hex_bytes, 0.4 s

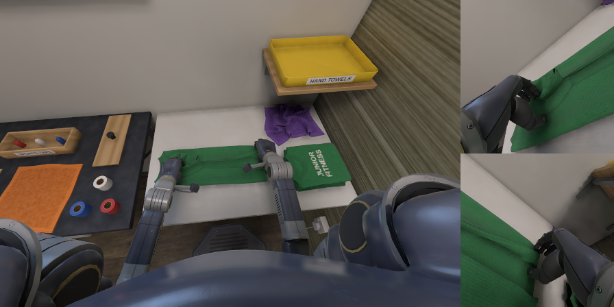R 131 670 388, -3 96 29, -10 -29 95, 42, tips 15 17 124, 21 76 125, 4 74 125, -13 74 122, -28 76 109. L -214 663 294, -3 96 29, 10 29 -95, 43, tips 15 -17 124, 21 -76 126, 4 -74 126, -12 -75 122, -29 -76 110. Base. Head -6 60. Camera 1497, 0 87 50, 100 0 0

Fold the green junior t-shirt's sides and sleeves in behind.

7F67BB7DF99680580490180080F8018047E97F880080080080080080080780F7FB80585F7E26687F48029007FF7F08008028107F7800800800800800800800800800800800800800800
